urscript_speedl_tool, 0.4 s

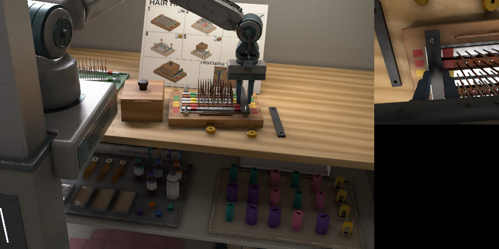R 185 660 1326, 0 100 0, -100 0 0, 21. Base. Camera 716, 1 49 87, 100 -2 0

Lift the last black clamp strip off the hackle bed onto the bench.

speedl(in_tool([0.027, -0.025, -0.080, -0.01, 0.01, 0.54]), a=5)
rq_move(255)
set_base([0.000, 0.000, 0.000])
